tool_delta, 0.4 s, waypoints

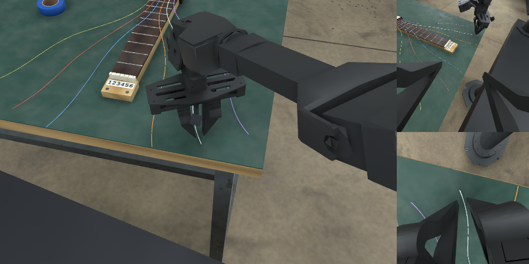R 2 512 427, 4 100 1, -97 4 -25, 14. L -338 357 459, 78 63 7, 3 8 -100, 66. Camera 1380, 0 77 63, 100 0 0

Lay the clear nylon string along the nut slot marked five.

R497501504 L500499500500500500500
